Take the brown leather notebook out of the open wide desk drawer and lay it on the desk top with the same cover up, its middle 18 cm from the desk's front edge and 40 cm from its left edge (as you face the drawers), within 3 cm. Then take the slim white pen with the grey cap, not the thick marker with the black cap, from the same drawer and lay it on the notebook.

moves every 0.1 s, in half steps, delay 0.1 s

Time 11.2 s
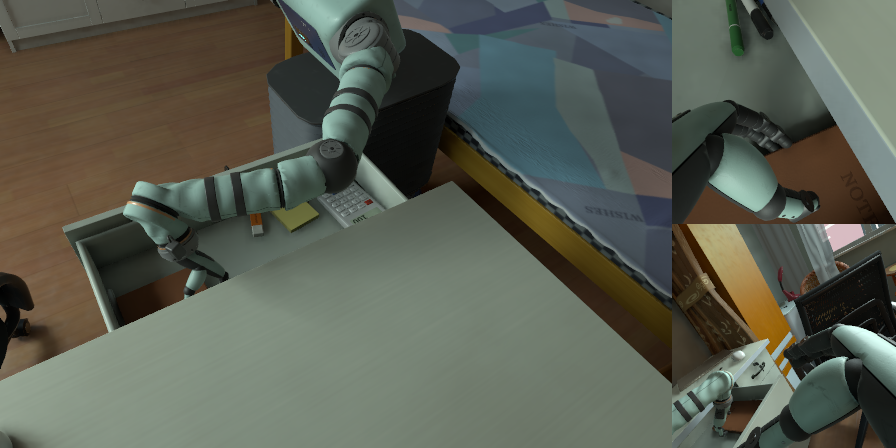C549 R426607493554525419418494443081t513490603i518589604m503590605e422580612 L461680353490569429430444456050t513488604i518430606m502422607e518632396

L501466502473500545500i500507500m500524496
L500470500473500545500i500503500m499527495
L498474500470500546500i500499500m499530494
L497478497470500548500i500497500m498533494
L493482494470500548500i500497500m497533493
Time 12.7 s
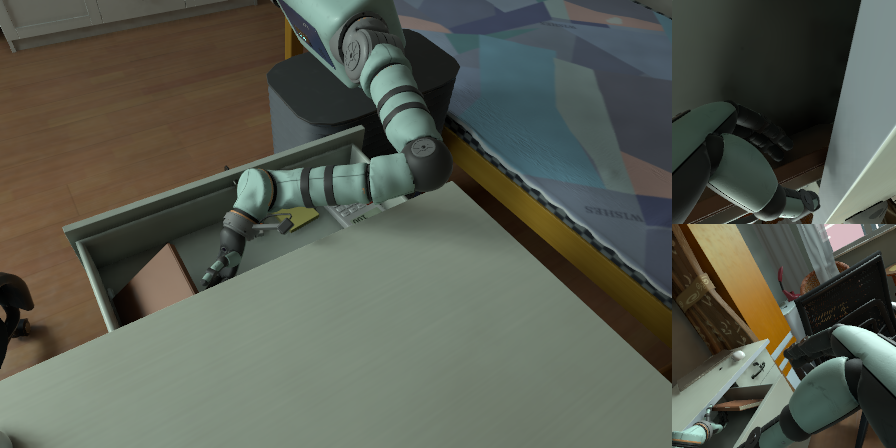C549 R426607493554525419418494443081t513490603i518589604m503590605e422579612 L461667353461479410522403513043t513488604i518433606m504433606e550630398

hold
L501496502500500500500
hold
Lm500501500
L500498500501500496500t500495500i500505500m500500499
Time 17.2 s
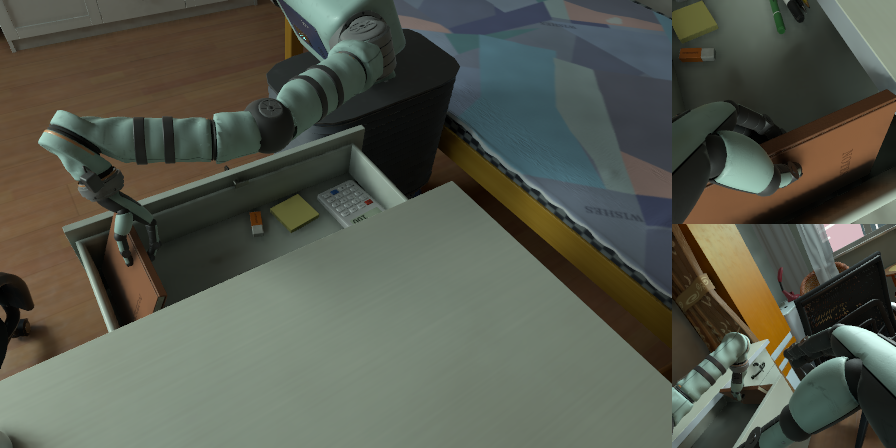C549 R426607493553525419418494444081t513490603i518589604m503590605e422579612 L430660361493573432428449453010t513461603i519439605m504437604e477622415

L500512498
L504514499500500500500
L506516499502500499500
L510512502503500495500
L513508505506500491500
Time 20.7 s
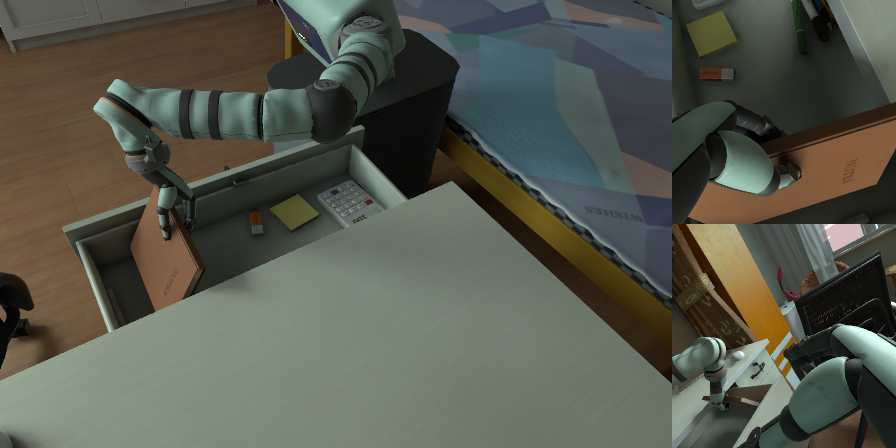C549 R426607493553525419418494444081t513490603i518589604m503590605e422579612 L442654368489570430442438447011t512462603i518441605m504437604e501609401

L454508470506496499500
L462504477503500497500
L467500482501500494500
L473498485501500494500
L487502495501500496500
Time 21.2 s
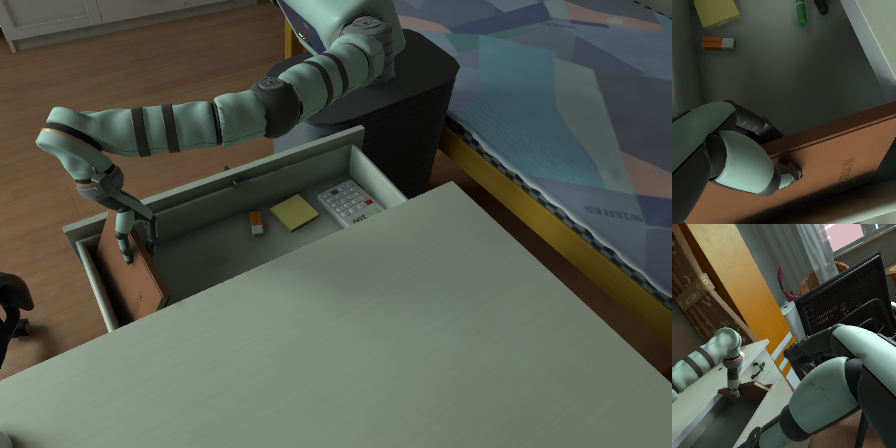C549 R426607493553525419418494444081t513490603i518589604m503590605e422579612 L431658360494575434442444442011t512462603i517441605m504437604e478615414

L500506502
L503508503
L505510503
L505512503
L506512501500500502500
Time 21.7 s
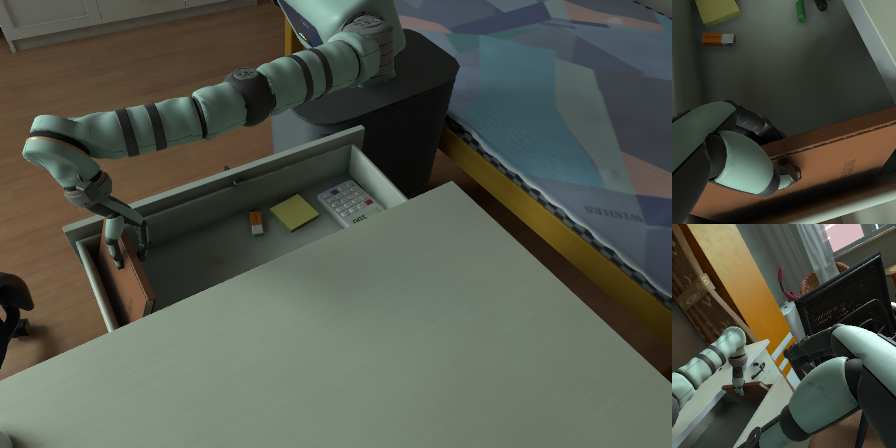C549 R426607493553525419418494444081t513490603i518589604m503590605e422579612 L429660360495575434441445442011t511462603i517441604m504437604e475616417

L504512499t510480490i500515496
L505510497
hold
hold
L507508498500500500500
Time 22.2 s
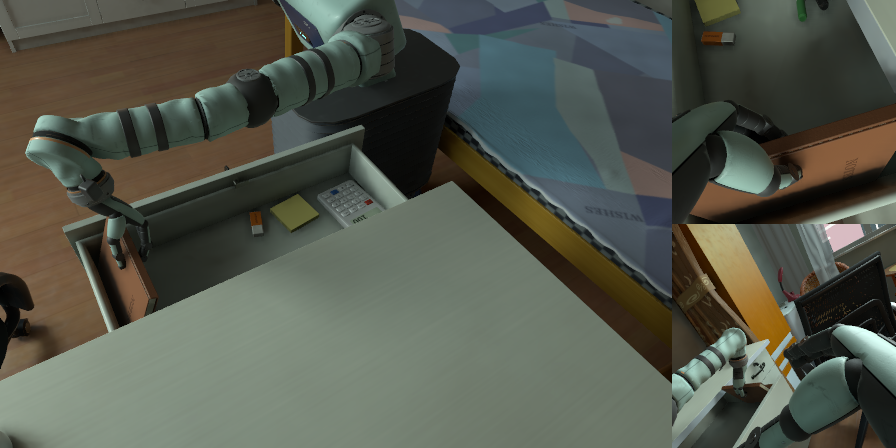C549 R426607493554525419418494444081t513490603i518589604m503590605e422579612 L429660361494575434441444442011t512463603i519441604m504437604e476617416

L511508498502500499500
L512506501502498499500
L514504501503498497500
L518504504503500495500
L520500509503500495500t508482490i498517494
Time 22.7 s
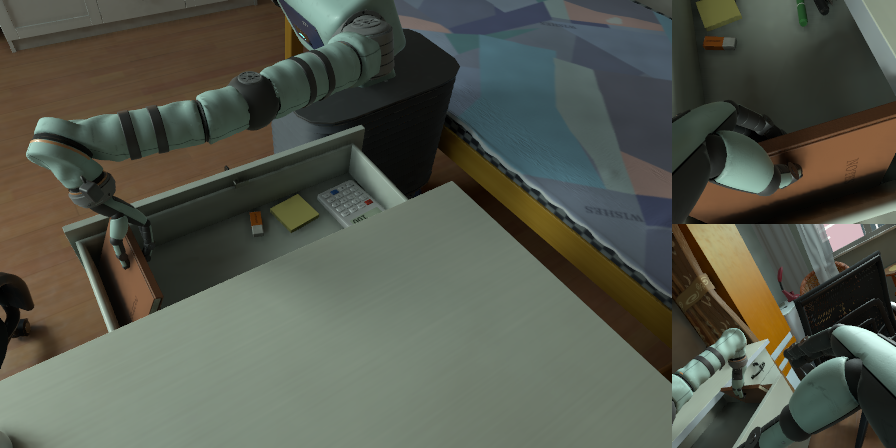C549 R426607493554525419418494444081t513490603i518589604m503590605e422579612 L431661361497576436439448441011t513462603i519440605m504437604e477617415

L524496510506500493500
L525494514506500491500
L528492519506500491500
L534492522506500491500t506484492
L536492523506498493500
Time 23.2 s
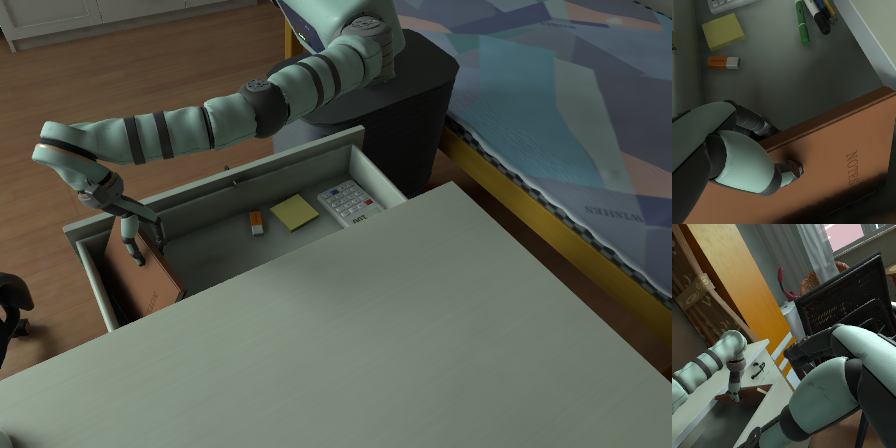C549 R426607493554525419418494444081t513490603i518589604m503590605e422579612 L437661364503579439435455439010t516461602i517439605m504438604e484616409

L537494525
L539496526502500499500t503483492m500502499
L541494526
L536484523500500502500t502482491i500520494m500502499
L530470520496498507500
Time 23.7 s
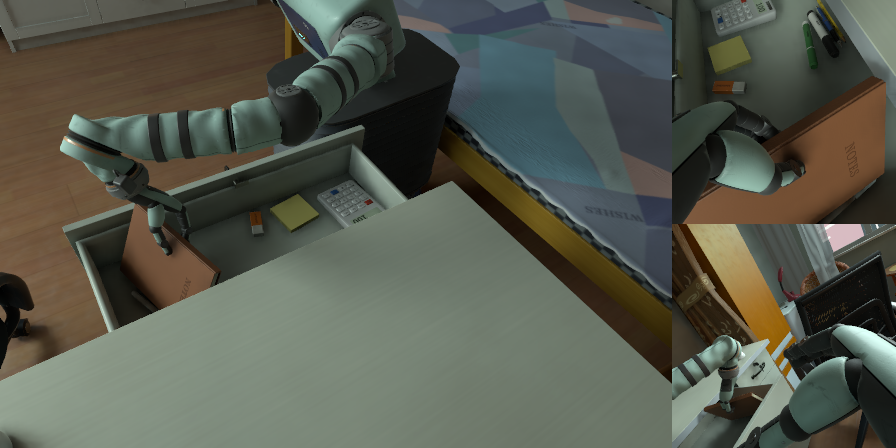C549 R426607493554525419418494444081t513490603i518589604m503590605e422579612 L446660370505580441434458438010t516462603i517439605m504439604e498612402

L528458519492498515500
L528450519489500520500e559472485
L530450520486500525500e563474486
L526456519483498527500
L520466513487500521500t503481490
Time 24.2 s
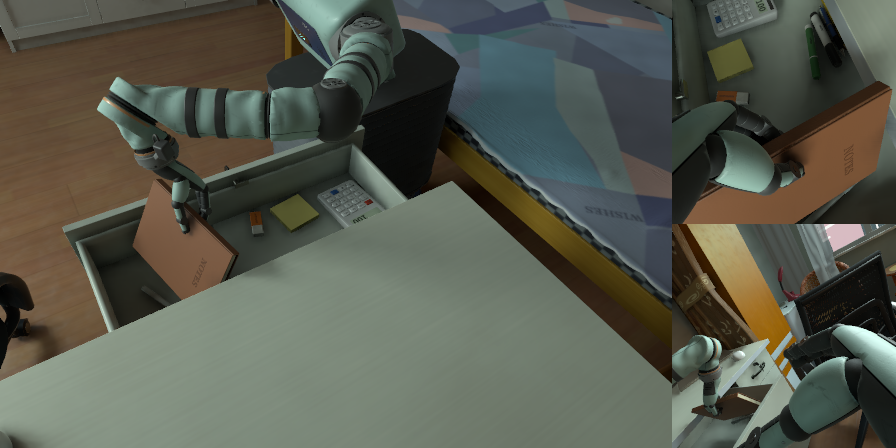C549 R426607493554525419418494443081t513490603i518589604m503590605e422580612 L454649375492573432443441443010t515462603i517440605m504439604e515605398

L514476510492500515500
hold
hold
hold
L502484507498504500500
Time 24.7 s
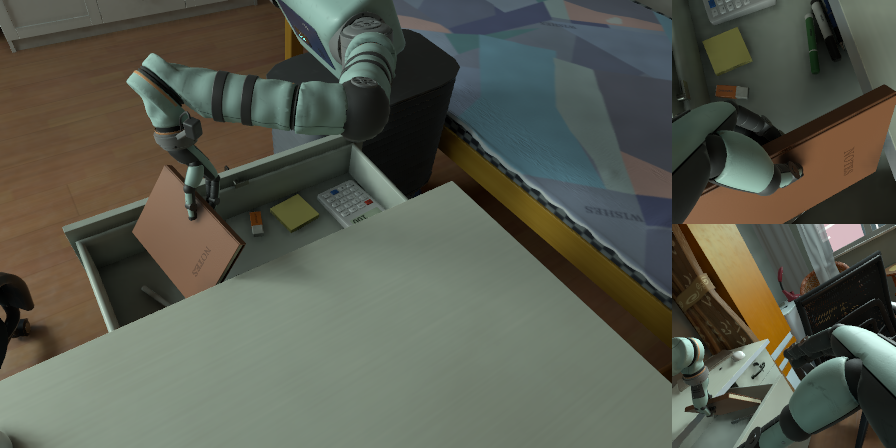C549 R426607493554525419418494444081t513490603i518589604m503590605e422580612 L456646376486569429448433446010t514462603i517440605m504438604e519604397

L504470511494508499500
R503496505 L506448516492514498500
L510428519491516496500
L517410514492514498500
L527404507495512503500e526456512
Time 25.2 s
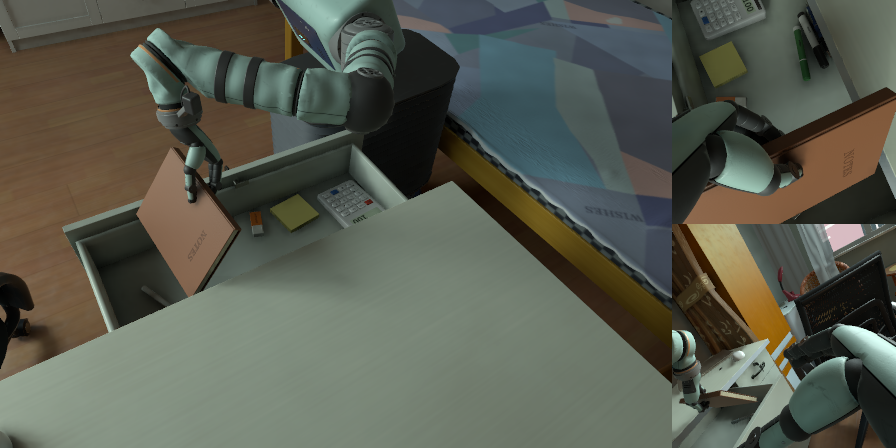C549 R426607493554525419418494444081t513490603i518589604m503590605e422580612 L457633379479565427441432456010t513462603i517440605m504438604e522597399

L544420486497510505500e544458513
L562442465497506503500
L573474444t503481491i500519495m500504499
L578498430498500501500
L580506425
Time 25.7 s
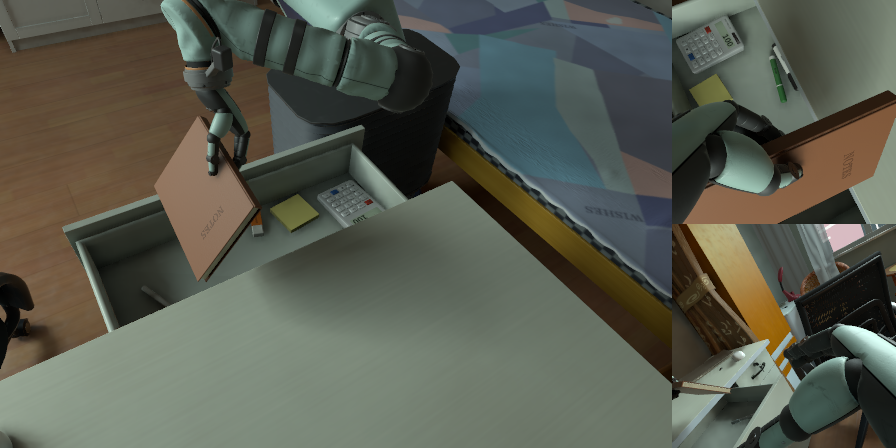C549 R426607493554525419418494444081t513490603i518589604m503590605e422580612 L472619370473563427441429462011t512463603i517441605m504438604e539594401

L582504425t506479490i499517495
L581504427498500501500
L581504429
L581506427
L579506426498500501500
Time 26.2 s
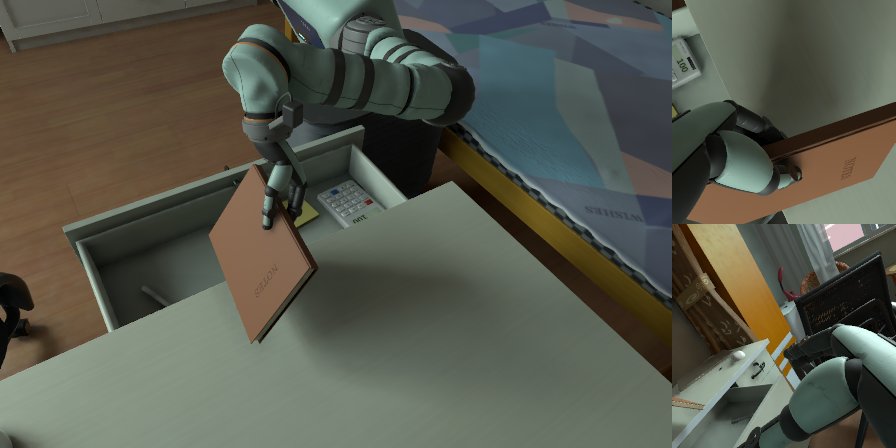C549 R426607493554525419418494444081t513490603i518589604m503590605e422579612 L494622349472562427441428462011t511463604i517441605m504438604e554599403

L576508434497500503500
L570514441497498505500
L556522454494498507500
L541528467494500507500t508479489
L532534479494500509500
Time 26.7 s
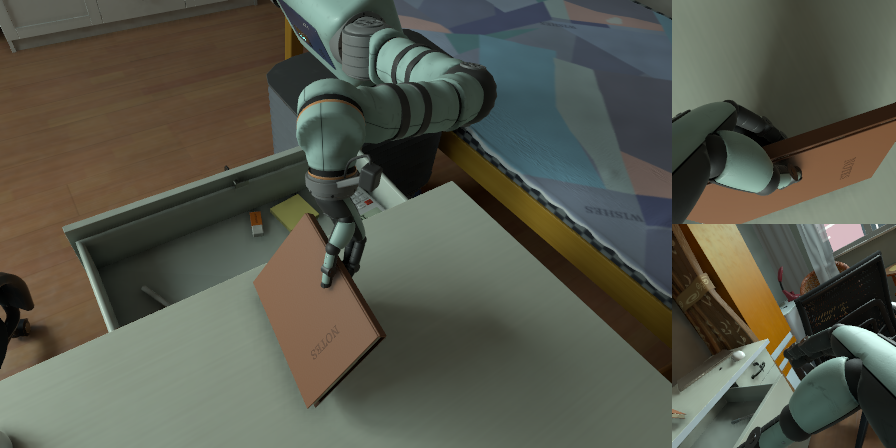C549 R426607492554525419418494444081t513490603i518589604m503590605e422579612 L512628332470559425445425464011t511463604i517441605m504438604e562600407

L524536487491500510500
L521536497488500516500
L524534504487500521500
L520524509487500520500t504481490i500519493e538510523
L512514509490500514500
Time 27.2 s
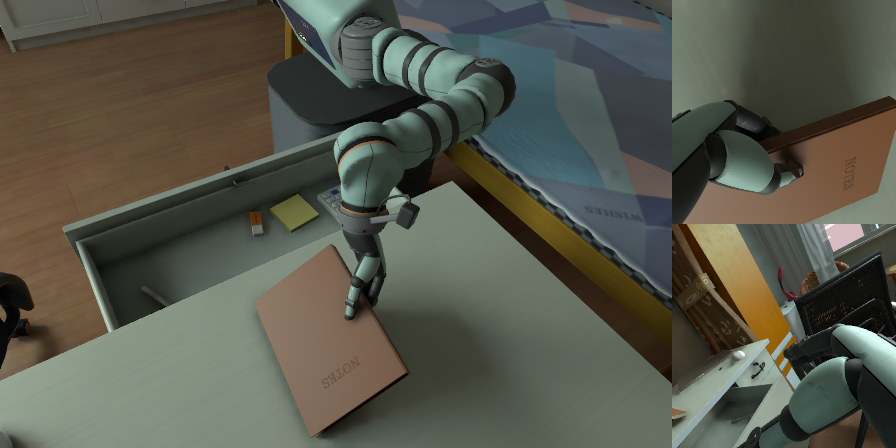C549 R426607493554525419418494443081t513490603i518589604m503590605e422580612 L519638329462546420456415472010t514461603i517440606m504438604e572601413

L504504507496500509500
L501498504
hold
hold
hold
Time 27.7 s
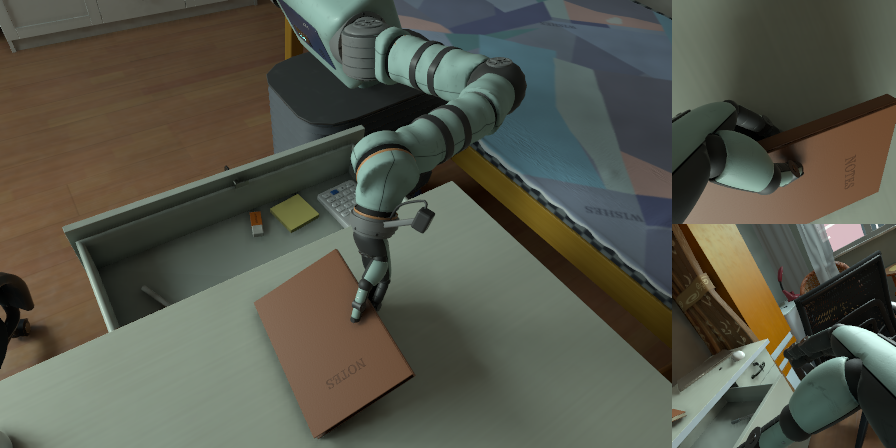C549 R426607493554525419418494444081t513490603i518589604m503590605e422580612 L520639330460541418461412475010t514461603i518439605m504438604e574602414

Lt502482491
L499494504
hold
hold
L500496502503500497500t502486494i500515496m500503500
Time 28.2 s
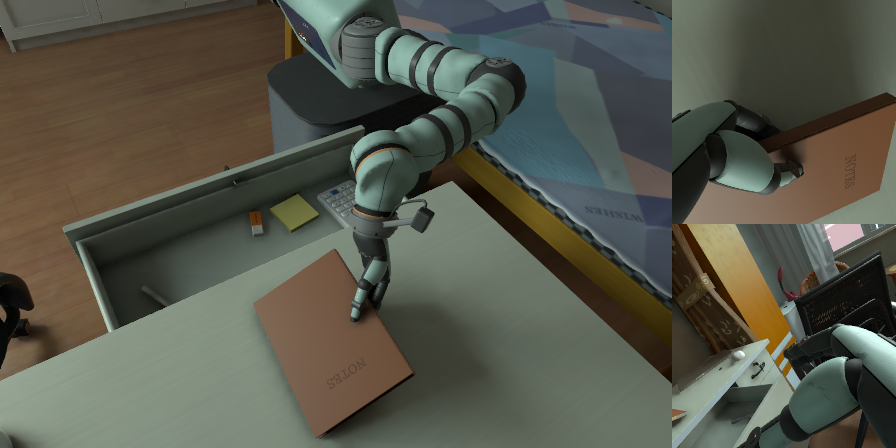C549 R426607493554525419418494444081t513490603i518589604m503590605e422580612 L519639330460542418461412474010t514461603i518439605m504438604e574602414

L501498502504500493500t501495498i500505499m500501500
L501500502507500487500t500501500i500499500m500499500
L501502502510500484500t500501500i500499500
L501508502513500479500t500502500i500499500m500498500
L501514502517500473500t500503500i500499500m500498500
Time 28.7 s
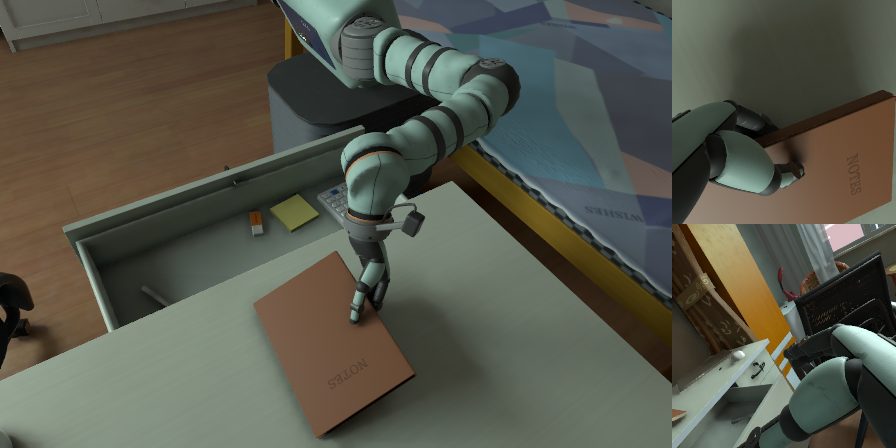C549 R426607493554525419418494444081t513490603i518589604m503590605e422580612 L520642330466553423450420467014t514463603i518436606m504436604e570601411

L500518502517500471500t499509501i500496500m500494500
L498520501518500469500t498524501i500490500m500488501
L501518502520500468500t498535499i500483499m500484501
L507514506520500468500t499531499i499478497m500482500
L514506512518500469500t500520499i499479495m500486500
